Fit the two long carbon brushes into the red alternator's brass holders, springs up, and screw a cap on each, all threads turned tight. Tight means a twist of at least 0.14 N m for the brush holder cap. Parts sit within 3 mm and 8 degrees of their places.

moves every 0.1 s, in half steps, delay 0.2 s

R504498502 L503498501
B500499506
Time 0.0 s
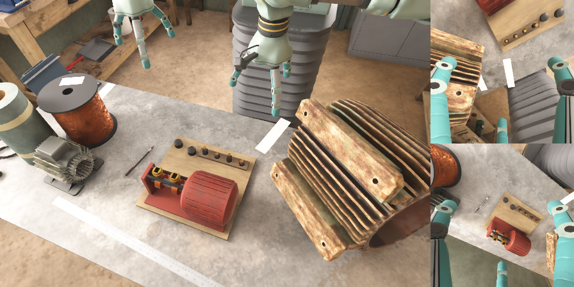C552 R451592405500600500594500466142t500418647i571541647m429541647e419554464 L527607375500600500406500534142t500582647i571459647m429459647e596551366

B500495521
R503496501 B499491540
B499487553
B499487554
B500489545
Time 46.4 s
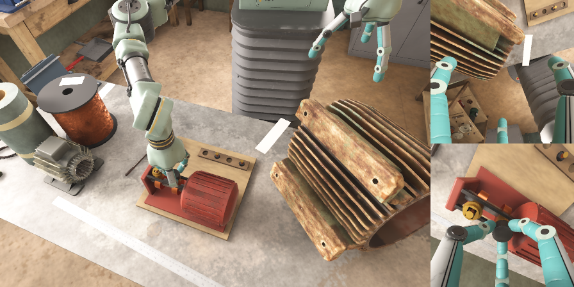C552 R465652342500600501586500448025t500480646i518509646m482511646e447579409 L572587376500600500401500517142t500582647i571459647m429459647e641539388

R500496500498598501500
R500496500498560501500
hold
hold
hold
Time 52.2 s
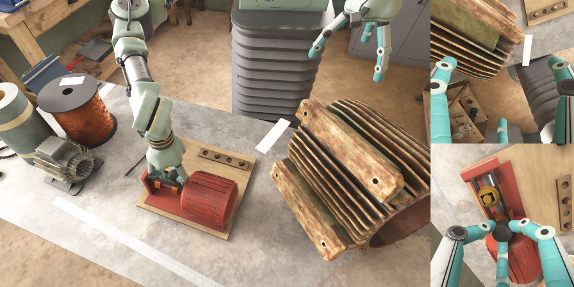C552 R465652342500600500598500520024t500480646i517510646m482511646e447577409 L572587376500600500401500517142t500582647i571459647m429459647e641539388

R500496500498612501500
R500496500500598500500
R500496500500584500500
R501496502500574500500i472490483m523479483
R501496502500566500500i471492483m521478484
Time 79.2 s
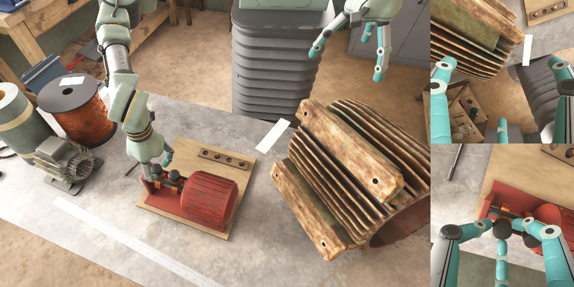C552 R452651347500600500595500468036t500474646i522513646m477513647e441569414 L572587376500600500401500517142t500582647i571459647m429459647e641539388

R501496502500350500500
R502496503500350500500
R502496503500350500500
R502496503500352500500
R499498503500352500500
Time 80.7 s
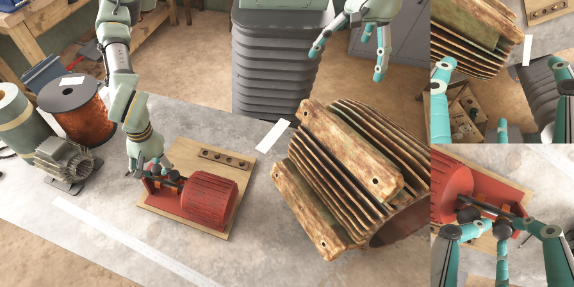C552 R452651347500600500404500528037t500473646i523513646m477513647e442567413 L572587376500600500401500517142t500582647i571459647m429459647e641539388

R501502504500440500500t500504500i497498500m504498500
R501500502500470500500t500503501i498498501m499501501
R501498502t500504500i497498500
R501498502500502500500t500505500i496498500
R502498503500520500500t500499500i499499500
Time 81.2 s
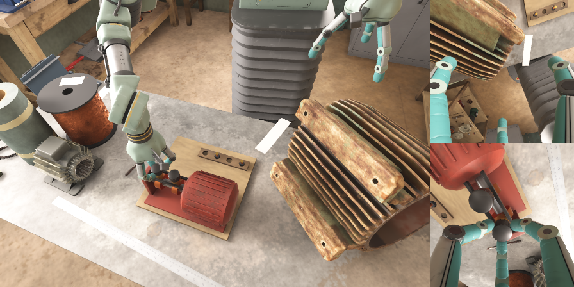C552 R452652347500600501401500484029t500478647i519511646m479512647e442567413 L572587376500600500401500517142t500582647i571459647m429459647e641539388

R501498504498544501500t500507497i492495496m510495496
R501498504498580501500t500514493i484490491m518490491
R499496503500614500500t500516492i481489489m520488489
R499496503500636500500t500514494i481491490m517489491
R501496502500646500500t500514494e510504493
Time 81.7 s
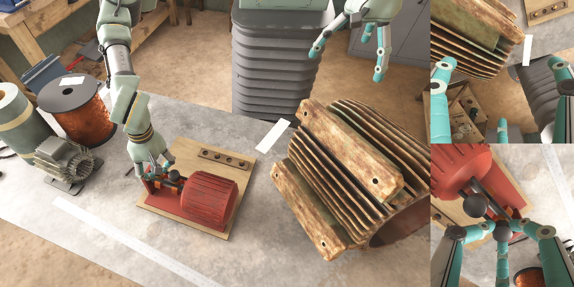C552 R452652347500600500401500511025t500480646i518509646m482511646e441568413 L572587376500600500401500517142t500582647i571459647m429459647e641539388

R502496503500648500500
R502496503500648500500t500516492i479490488m519488489
R502496503500648500500t500518491i476488486m522486487
R502496503500648500500t500516492i478490487m520487488
R502496503500648500500t500514493i480491489m518488490
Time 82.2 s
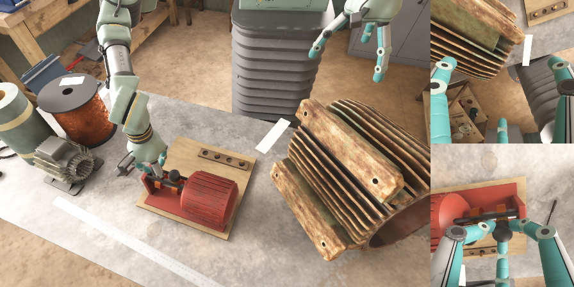C552 R452652347500600500468500595024t500480646i518509646m482511646e441568413 L572587376500600500401500517142t500582647i571459647m429459647e641539388

R502496503500648500500
R502496503500648500500t500514494i481491490m516489491
R502496503501648502500
R504496502501646502500t500515493i480491489m518489490
R503496501501646502500t500517492i477489487m520487488
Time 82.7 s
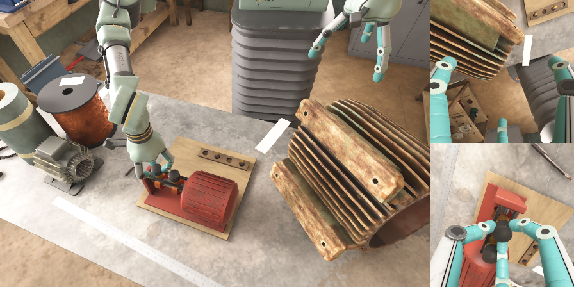C552 R452652347500600500567500574025t500480646i518509646m482511646e441569413 L572587376500600500401500517142t500582647i571459647m429459647e641539388

R503494501500648500500t500515493i479490489m518488490
R503494501498646501500t500517492i477490487m520487489
R501494502498638501500t500519490i475488484m522486486
R503496501498626501500i474488483m523485485e507502493
R503496501500612500500t500520490
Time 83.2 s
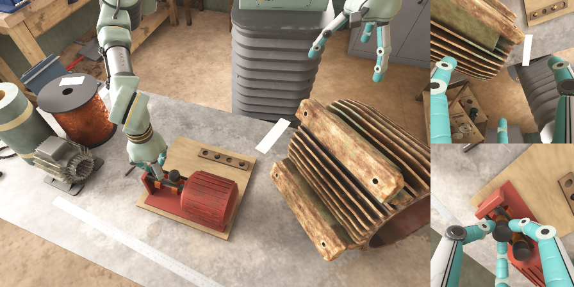C552 R452652347500600501598500481024t500480646i518509646m482510646e441570413 L572587376500600500401500517142t500582647i571459647m429459647e641539388

R503494501500598500500i474488484
R503494501500584500500
R503494501500574500500
R503494501498566501500i472491484m521483486
R501494502498560501500i471494484m519481486
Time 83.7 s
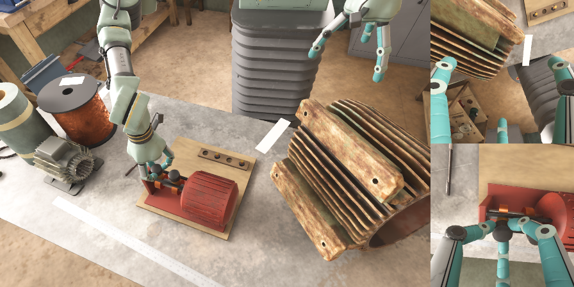C552 R452652347500600501567501426024t500480646i519506645m484513645e441570413 L572587376500600500401500517142t500582647i571459647m429459647e641539388

R501494502497554499500t501520490i470495484m518479486
R501494502499546498500t501520490m517478487
R501494502500532500500t501520490i469496484m516477486
R503494501500518500500
Rt501520490i469498484m515475486
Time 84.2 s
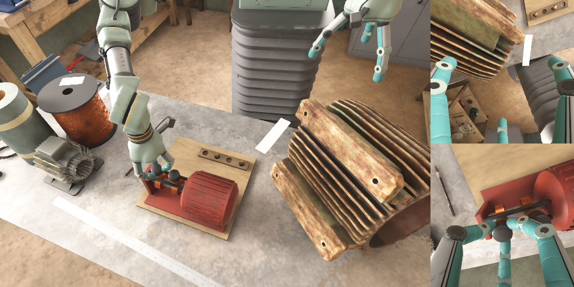C552 R452652347500600500533500406024t500480646i520505645m486515645e440571414 L572587376500600500401500517142t500582647i571459647m429459647e641539388

hold
Rt501520490i469500484m515473486
hold
Rt501510496i483499493m509486494
Rt500501500i500499500m501500500
Rt500499500i501501500m499501500
R501496502t500498500i501502500m497501500
R501490502t500497499i501503499m496501499
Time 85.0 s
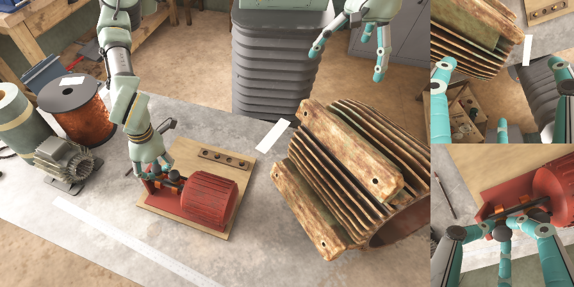C552 R452652347500600501529500404028t500478647i522504646m485516646e441571414 L572587376500600500401500517142t500582647i571459647m429459647e641539388

R501478502t500496499i503505500m494500500
R503456505500498500500t500495500i503507501m494499501
R508432512500494500500t500497500i502506501m495498501
R517414525500486500500t500492501i506508501m491502501
R528408542500474500500t500485500i513510500m485506500
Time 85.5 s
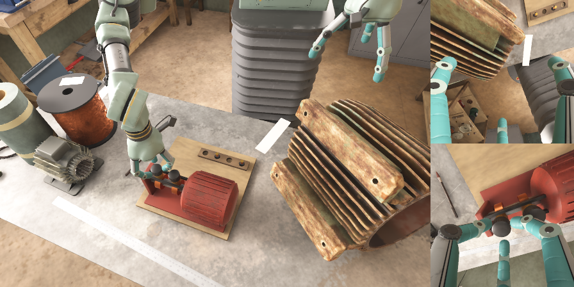C552 R452647347500600500529500404038t500472646i524511646m478515646e440567414 L572587376500600500401500517142t500582647i571459647m429459647e641539388

R538412556500464500500i512508500m487506500
R545420564500458500500t500492500
R548426564500458500500
R547432563500460500500i501501500
R541442554500464500500
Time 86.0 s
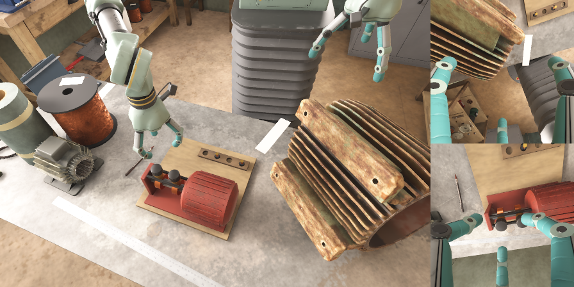C552 R458631356500600500548500412068t500458647i537520646m464521646e435557420 L572587376500600500401500517142t500582647i571459647m429459647e641539388

R531454542503472501500
R521470527503482501500
hold
R504492507
hold
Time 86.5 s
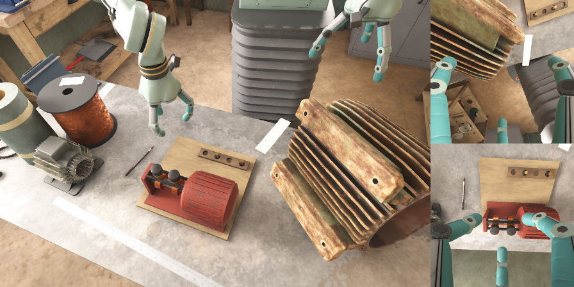C552 R465621365500600500566500425069t500457647i537521646m463522646e431549426 L573587376500600500401500517142t500582647i571459647m429459647e641539388

hold
hold
hold
hold
hold
